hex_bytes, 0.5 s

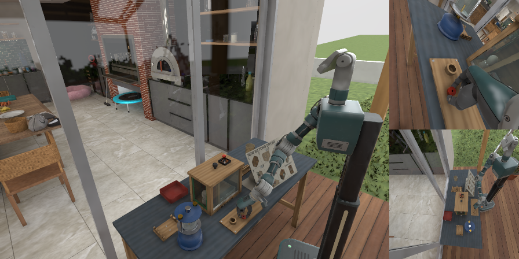R 231 1016 946, 0 100 0, -100 0 4, 11, tips 15 27 124, 15 62 126, 7 44 69, -9 40 61, -21 40 55. Base. Camera 1803, -2 43 90, 100 5 0

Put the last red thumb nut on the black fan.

8057FA66E800800800FFF8008008008008008008028027D37F57FF7D87FA7FD7ED800800800
